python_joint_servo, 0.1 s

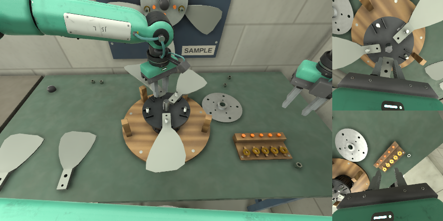R joints 110 74 -93 125 -76 100 85, 434 -353 207, 0 1 -100, -54 -84 0, 40. L joints 112 23 -108 103 -72 77 115, 535 42 157, 0 0 -100, -64 76 0, 30. Torso joints 607. Base. Head 3 50. Camera 132 2 532, 64 3 -77, 5 -100 0
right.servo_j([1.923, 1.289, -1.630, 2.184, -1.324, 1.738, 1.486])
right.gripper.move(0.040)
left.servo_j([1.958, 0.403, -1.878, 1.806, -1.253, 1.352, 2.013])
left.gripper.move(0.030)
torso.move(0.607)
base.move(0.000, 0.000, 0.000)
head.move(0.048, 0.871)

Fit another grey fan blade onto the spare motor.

right.servo_j([1.923, 1.288, -1.630, 2.183, -1.324, 1.738, 1.487])
left.servo_j([1.947, 0.406, -1.886, 1.798, -1.266, 1.346, 2.003])
left.gripper.move(0.000)
head.move(0.045, 0.872)
